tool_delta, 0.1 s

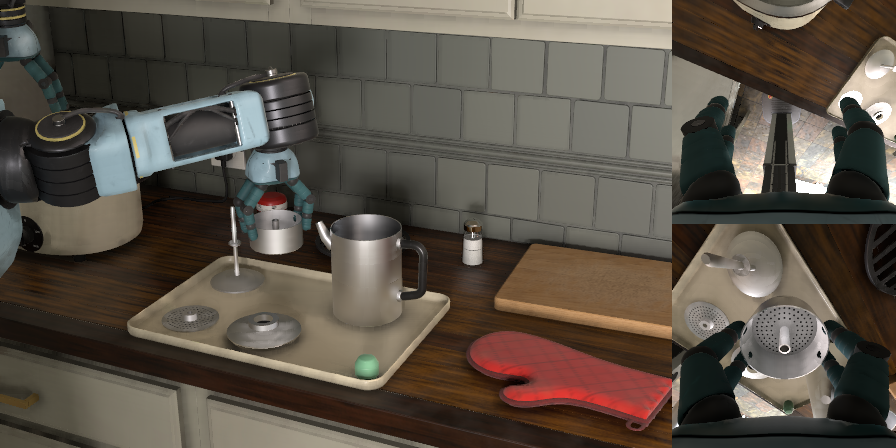R -120 641 1605, 0 100 1, 91 0 41, 78, tips 19 -46 131, 19 48 131, -19 47 131, -19 -46 131. L -533 438 1650, 0 100 0, 100 0 -4, 112, tips 19 66 131, 19 -66 131, -19 -66 131, -19 66 131. Camera 773, -1 37 93, 100 3 0

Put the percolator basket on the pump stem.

R513477447501499489485t500510500i500484500m500484500r500515500 L500500500500500500500
